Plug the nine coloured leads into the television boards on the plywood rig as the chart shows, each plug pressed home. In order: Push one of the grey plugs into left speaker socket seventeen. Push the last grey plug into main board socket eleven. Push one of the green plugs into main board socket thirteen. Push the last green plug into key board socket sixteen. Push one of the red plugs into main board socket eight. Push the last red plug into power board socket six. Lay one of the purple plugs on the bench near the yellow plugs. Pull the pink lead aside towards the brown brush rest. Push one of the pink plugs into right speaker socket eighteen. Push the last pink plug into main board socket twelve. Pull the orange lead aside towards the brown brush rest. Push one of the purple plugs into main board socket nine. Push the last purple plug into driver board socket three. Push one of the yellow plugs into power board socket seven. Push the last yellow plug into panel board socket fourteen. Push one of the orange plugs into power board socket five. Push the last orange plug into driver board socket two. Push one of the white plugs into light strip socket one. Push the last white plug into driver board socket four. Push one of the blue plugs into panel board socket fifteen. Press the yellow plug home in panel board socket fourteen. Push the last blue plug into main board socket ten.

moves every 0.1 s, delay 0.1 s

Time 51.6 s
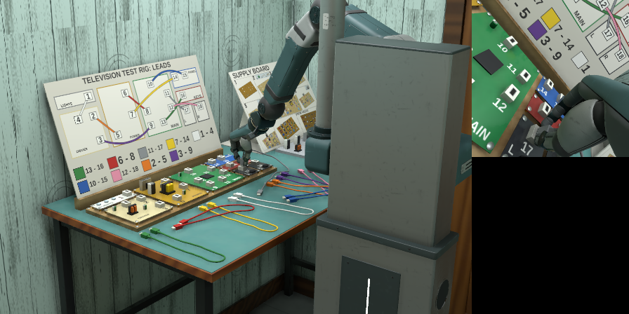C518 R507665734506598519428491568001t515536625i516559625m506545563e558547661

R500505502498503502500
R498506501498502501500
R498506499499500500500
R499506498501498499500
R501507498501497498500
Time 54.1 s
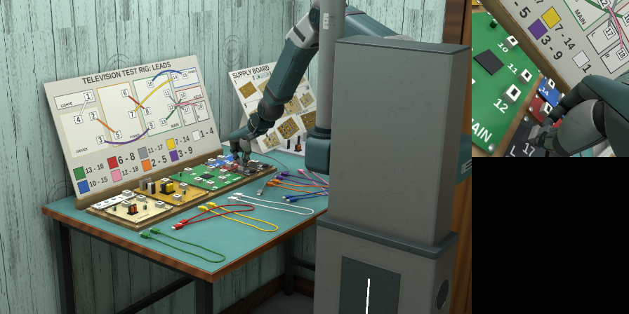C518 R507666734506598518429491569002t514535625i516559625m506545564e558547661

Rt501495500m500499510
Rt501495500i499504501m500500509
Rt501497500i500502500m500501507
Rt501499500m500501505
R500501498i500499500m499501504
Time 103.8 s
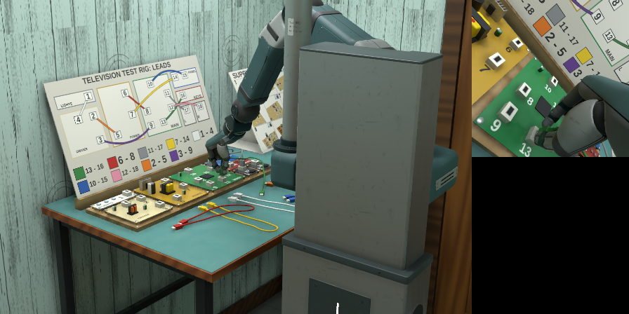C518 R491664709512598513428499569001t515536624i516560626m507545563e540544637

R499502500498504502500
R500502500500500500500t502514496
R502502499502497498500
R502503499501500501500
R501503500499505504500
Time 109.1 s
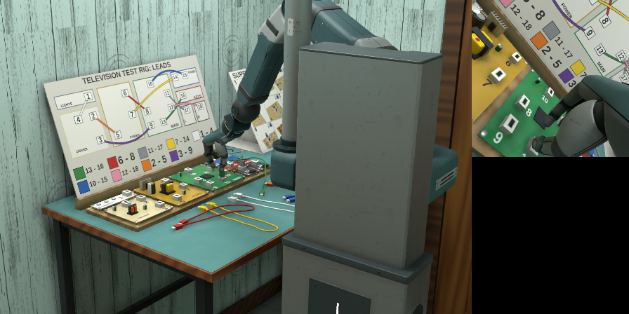C518 R488656705507598518426493567008t515530624i515563625m506544577e540536633

R497472498495500497500m500499498
R499489499
hold
Rm500500499
hold
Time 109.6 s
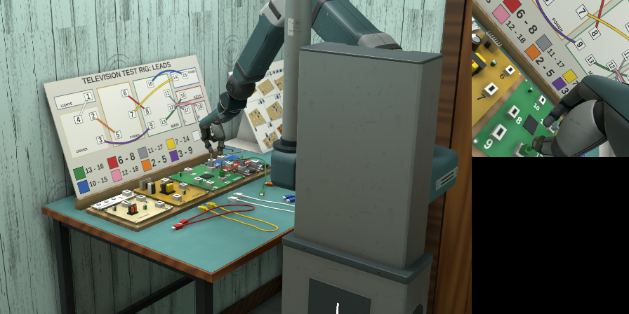C518 R487647704511599512426500567008t515530624i515563625m506543575e541532630

B506500500
B516500499
B528500499
B538500498
B548500497
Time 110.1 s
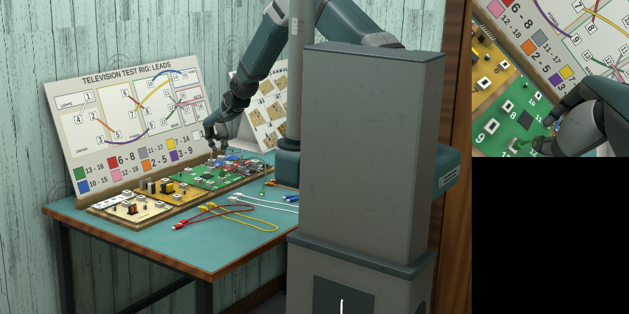C518 R492647710511599512426500568008t515530624i515563625m506544574e548532638

B556500496
B563500496
B567500496
B569500496
B570500496
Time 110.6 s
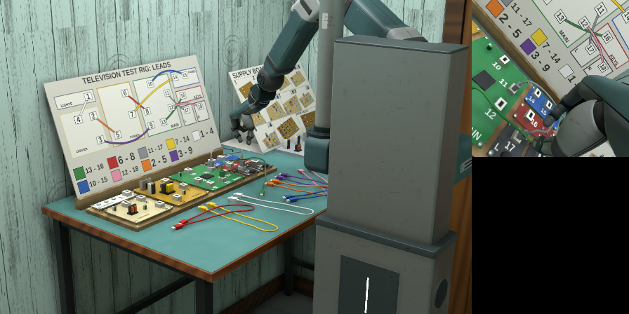C518 R513647735511599512427500568008t515530624i515563625m506544574e569532663

B569500496
B565500496
B559500496
B552500496
B543500497
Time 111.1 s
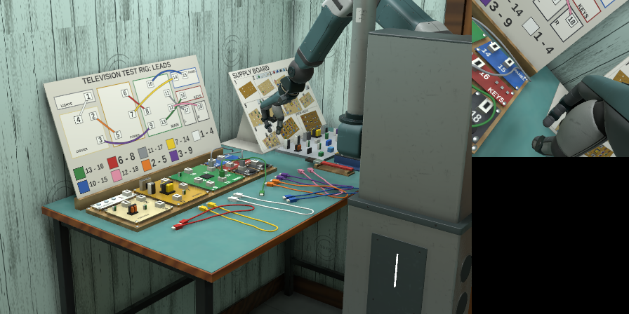C518 R537647762511599512428500569008t515530624i515563625m506544574e591532688

B532500498
B521500499
B510500500
hold
hold
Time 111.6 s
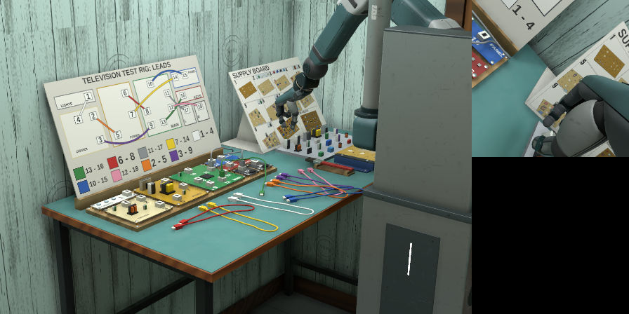C518 R546647772511599512428500570008t515530624i515563625m506544574e597532696

hold
hold
R492500472500496500500t500498500i500503500
R483501444500491500500
R479501428500488499500t500498500
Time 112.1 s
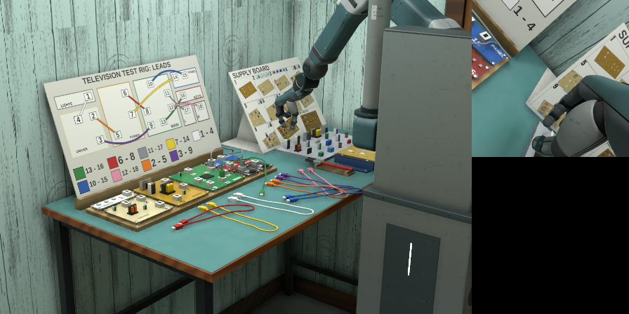C518 R543647764510599512426500567009t515529624i515564625m506544574e596528692

R479501429500488500500
R478502429500487500500
R477502428500486500500
R478501428500486499500
R479502429499486499500
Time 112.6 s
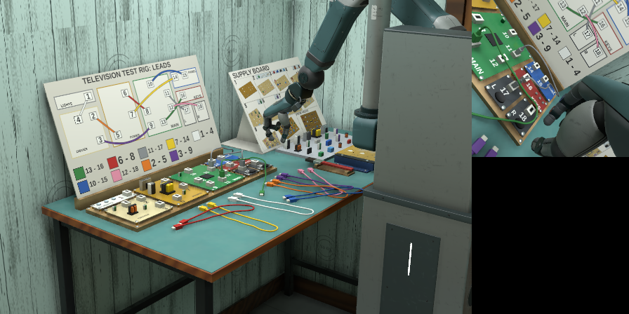C518 R530648726508598516411499546011t515528624i515565625m506544574e589520677

R480506434499486500500
R481511441500488500500
R485520456500491500500
R490527469499494500500
R493533478499496500500
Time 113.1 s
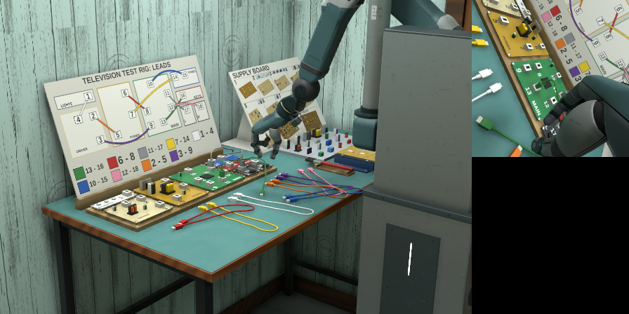C518 R522655701505598517404500529011t515528624i515565625m506544574e581523669

R494533483500496500500
R497522490
hold
hold
R500500499
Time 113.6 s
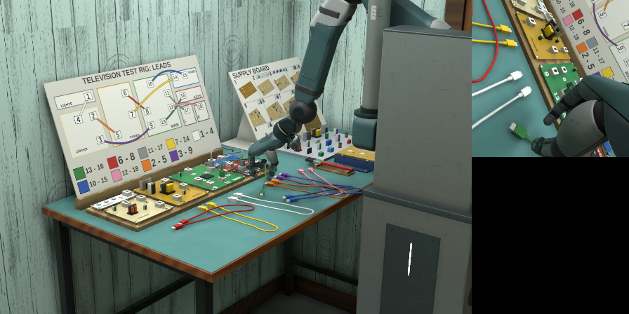C518 R521664697505598517403500525011t515528624i515565625m506544574e575529669

R499502499
R499512497
R499522495500499500500
R500525495
R500520497
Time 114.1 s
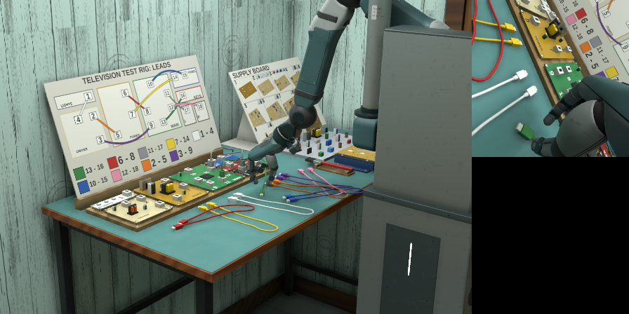C518 R520670695504598517403500525011t515528624i515565625m506544574e572535670

R500511498
hold
hold
hold
Rt500505500i500496500
hold
